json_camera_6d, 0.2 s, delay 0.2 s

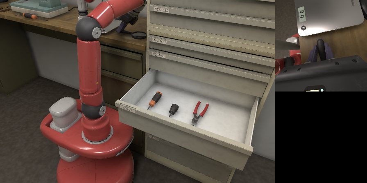R -93 -341 1187, -51 51 70, 47 -52 72, 24. Camera 1301, -1 -81 -59
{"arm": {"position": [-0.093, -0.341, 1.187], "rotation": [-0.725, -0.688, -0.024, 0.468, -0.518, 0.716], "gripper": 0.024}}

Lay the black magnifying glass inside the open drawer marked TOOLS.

{"arm": {"position": [-0.103, -0.359, 1.158], "rotation": [-0.727, -0.686, -0.023, 0.468, -0.520, 0.715], "gripper": 0.000}}
